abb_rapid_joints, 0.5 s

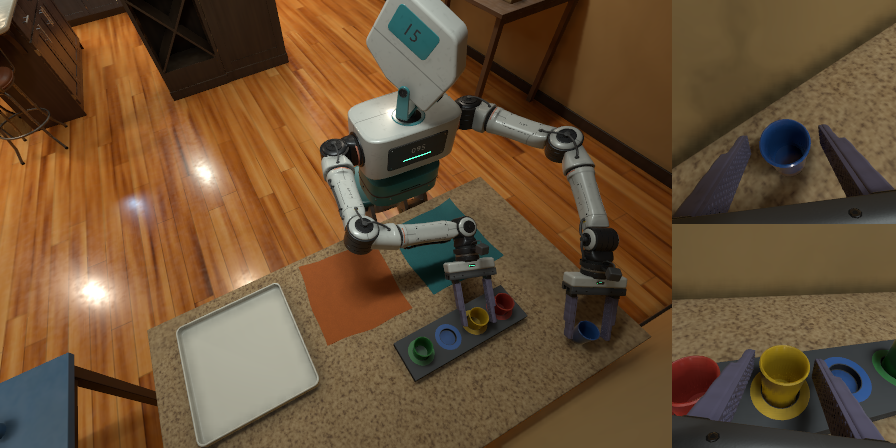R joints 90 12 -103 94 -150 90 105, 631 -56 58, 84 -22 -50, -26 -97 0, 68. L joints 97 28 -112 56 -73 34 -1, 771 187 46, 63 -30 -71, -43 -90 0, 80. Torso joints 251. Base. Camera 813 -467 995, -57 14 -81, 36 93 -8
T_ROB_R: MoveAbsJ [90.2,11.9,-102.5,94.5,-150.0,90.2,104.8], vmax, fine, tool0;
T_ROB_R: g_MoveTo 67.5;
T_ROB_L: MoveAbsJ [97.3,28.2,-112.0,55.8,-73.1,33.9,-1.1], vmax, fine, tool0;
T_ROB_L: g_MoveTo 80.3;
Set_torso [251.2];
Set_base [0.0,0.0,0.0];

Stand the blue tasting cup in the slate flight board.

T_ROB_L: MoveAbsJ [97.4,28.2,-112.4,56.0,-73.5,33.6,-0.3], vmax, fine, tool0;
T_ROB_L: g_MoveTo 46.3;
Set_base [-0.1,0.0,0.0];
